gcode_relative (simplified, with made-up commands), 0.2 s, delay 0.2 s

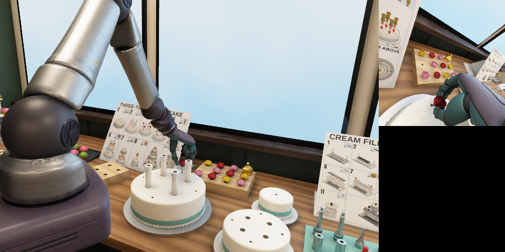R 538 250 942, 0 -4 -100, 98 -18 1, 21, tips 15 29 124, 24 64 125, 6 66 125, -10 42 56, -22 42 51. Base. Camera -14 -501 1343, 59 76 -28, 80 -60 4

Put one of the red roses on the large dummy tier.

G91 G1 X0.2 Y0.3 Z-4.2 A-0.2 B-0.1 C0.0 S6.3
